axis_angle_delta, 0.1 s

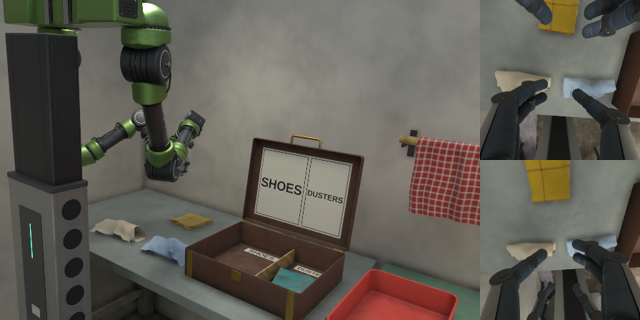R 480 40 1060, -13 0 -99, 0 -100 0, 38, tips 0 -28 145, 12 27 147, -12 27 146. L 381 40 1058, 13 0 -99, 0 -100 0, 38, tips 0 28 145, 12 -27 147, -12 -27 147. Base. Camera -778 -1177 1532, 80 56 -23, 58 -81 5

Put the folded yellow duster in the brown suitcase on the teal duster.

right position: 0.0 0.1 -2.6; gripper: 3.8; thumb: 0.0 0.0 0.0; index: 0.0 0.0 0.0; middle: 0.0 0.0 0.0
left position: 0.0 0.0 -2.5; rotation: -0.81 -0.57 0.10 0.1; gripper: 3.8; thumb: 0.0 0.1 0.1; index: 0.0 0.0 0.0; middle: 0.0 0.0 0.0
base: 0.0 0.0 0.0
